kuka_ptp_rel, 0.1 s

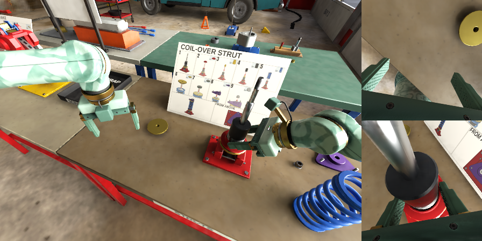R joints 83 61 -79 123 -118 48 -11, 529 -135 108, 37 63 -68, 86 -51 1, 60. L joints 119 53 -103 113 127 -101 112, 501 239 138, 0 0 -100, 35 -94 0, 110. Torso joints 177. Base. Head 6 46. Camera 223 10 489, 69 8 -72, 11 -99 0

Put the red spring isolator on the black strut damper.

R: PTP_REL {A1 -0.13, A2 -0.04, A3 -0.03, A4 -0.09, A5 -0.06, A6 -0.11, A7 -0.02}
R: GRIP(50.2)
